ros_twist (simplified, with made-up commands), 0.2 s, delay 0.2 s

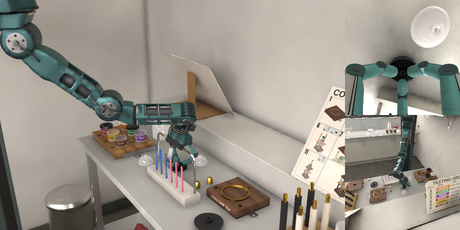R 572 22 14, 0 0 -100, 26 -97 0, 21, tips 0 -19 136, 16 9 137, -16 9 137. Base. Camera 368 -1299 736, 13 92 -36, 99 -15 -3

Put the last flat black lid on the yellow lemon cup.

twist: {linear: {x: 0.000, y: 0.000, z: 0.000}, angular: {x: 0.00, y: 0.00, z: 0.00}}
gripper: {position: 0.020}
thumb: {thumb_x: 0.000, thumb_y: 0.008, thumb_z: 0.000}
index: {index_x: -0.008, index_y: -0.005, index_z: 0.000}
middle: {middle_x: 0.008, middle_y: -0.005, middle_z: 0.000}
cmd_vel: {linear: {x: 0.000, y: 0.000}, angular: {z: 0.00}}
